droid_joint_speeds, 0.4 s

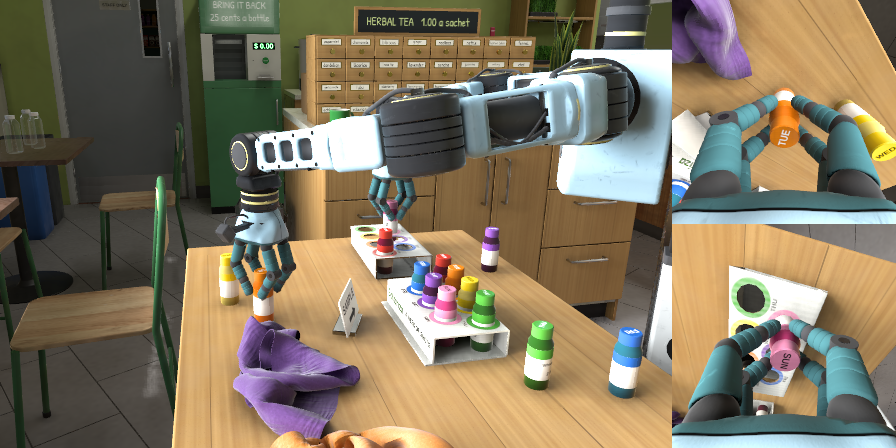R joints 85 21 -93 90 -96 83 14, 476 -29 89, 2 2 -100, -57 -82 -3, 7, tips 19 -11 130, 19 13 131, -19 12 130, -19 -9 130. L joints 82 62 -92 81 -92 79 13, 517 396 63, 0 0 -100, 100 -10 0, 13, tips 18 15 131, 19 -14 131, -19 -14 132, -19 14 131. Torso joints 658. Base. Camera -8 1095 436, 46 -84 -29, -87 -49 0

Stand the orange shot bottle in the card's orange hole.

[-0.06, -0.06, -0.05, -0.10, -0.03, -0.03, -0.03, 1.00, 0.000, 0.000, 0.000, 0.000, 0.000, 0.000, 0.000, 0.000, 0.000, 0.000, 0.000, 0.000, 0.00, 0.00, 0.00, 0.00, 0.00, 0.00, 0.00, 1.00, 0.000, -0.020, -0.007, 0.000, 0.029, -0.012, 0.000, 0.032, -0.012, 0.000, -0.019, -0.009, 0.000, 0.000, 0.000, 0.000]
